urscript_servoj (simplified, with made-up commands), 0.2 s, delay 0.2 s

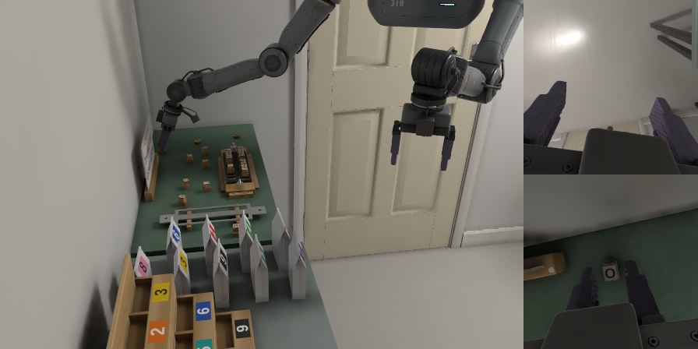R joints 6 30 83 46 -7 -55 -11, 154 -850 47, 15 -34 -93, -92 -39 0, 33. L joints 34 -14 -17 78 -3 -114 25, 565 29 291, 0 0 -100, 0 -100 0, 94. Torso joints 670. Base. Camera 1543 -15 773, -83 -27 -48, -30 95 -2
right: servoj([0.1036, 0.5160, 1.4491, 0.8095, -0.1249, -0.9685, -0.1840])
right: rq_move(166)
left: servoj([0.5954, -0.2400, -0.2955, 1.3616, -0.0603, -1.9982, 0.4324])
left: rq_move(0)
set_torso([0.670])
set_base([0.000, 0.000, 0.0000])

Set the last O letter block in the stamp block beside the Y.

right: servoj([0.1042, 0.5325, 1.4461, 0.7521, -0.1206, -0.9255, -0.1882])
right: rq_move(231)
set_base([0.000, 0.000, 0.0001])
